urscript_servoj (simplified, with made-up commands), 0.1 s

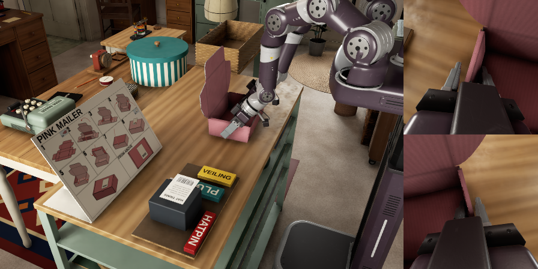R joints -19 43 85 37 48 -29 -32, 497 -123 903, 63 -16 -76, -6 -99 16, 23. L joints -22 62 43 75 47 -39 -17, 483 125 892, 57 26 -78, 19 -97 -18, 44. Torso joints 911. Base. Camera 57 1255 1689, 35 -75 -56, -91 -42 0
right: servoj([-0.3319, 0.7487, 1.4878, 0.6412, 0.8412, -0.5007, -0.5582])
right: rq_move(193)
left: servoj([-0.3889, 1.0768, 0.7511, 1.3115, 0.8146, -0.6780, -0.2968])
left: rq_move(135)
set_torso([0.911])
set_base([0.000, 0.000, 0.0000])

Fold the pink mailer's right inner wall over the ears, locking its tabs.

right: servoj([-0.3451, 0.8199, 1.4318, 0.6353, 0.8987, -0.5275, -0.5980])
right: rq_move(198)
left: servoj([-0.3960, 1.1068, 0.7541, 1.2861, 0.8183, -0.7083, -0.2841])
left: rq_move(136)
set_torso([0.910])
set_base([0.000, 0.000, 0.0001])
